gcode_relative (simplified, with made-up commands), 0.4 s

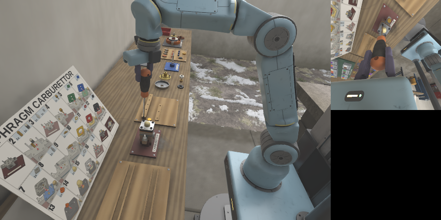R 558 -25 285, 0 -1 -100, -69 -72 0, 31. Camera 450 539 579, 5 -80 -60, -99 -13 8

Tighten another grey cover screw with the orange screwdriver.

G91 G1 X1.2 Y-1.5 Z-0.5 A-0.1 B0.0 C6.1 S22.0
